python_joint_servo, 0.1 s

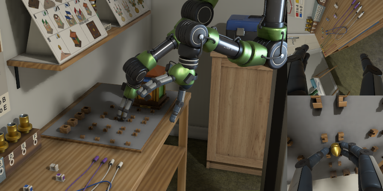R joints -28 29 34 -34 -82 -27, 572 -48 32, 31 1 -95, 29 95 10, 30, tips 0 -25 145, 12 22 147, -12 23 146. L joints 29 -7 121 1 -109 -5, 461 420 272, 65 29 -71, -65 -29 -71, 126, tips 0 75 145, 12 -74 147, -12 -74 147. Torso joints 749. Base. Camera 544 1637 790, -3 -93 -37, -100 3 0
right.servo_j([-0.493, 0.506, 0.593, -0.596, -1.425, -0.468])
right.gripper.move(0.030)
right.move_thumb(0.000, -0.025, 0.145)
right.move_index(0.012, 0.022, 0.147)
right.move_middle(-0.012, 0.023, 0.146)
left.servo_j([0.504, -0.120, 2.115, 0.010, -1.909, -0.081])
left.gripper.move(0.126)
left.move_thumb(0.000, 0.075, 0.145)
left.move_index(0.012, -0.074, 0.147)
left.move_middle(-0.012, -0.074, 0.147)
torso.move(0.749)
base.move(0.000, 0.000, 0.000)

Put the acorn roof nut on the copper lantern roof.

right.servo_j([-0.493, 0.508, 0.588, -0.595, -1.421, -0.467])
right.gripper.move(0.023)
right.move_thumb(0.000, -0.021, 0.145)
right.move_index(0.012, 0.017, 0.147)
right.move_middle(-0.012, 0.019, 0.146)
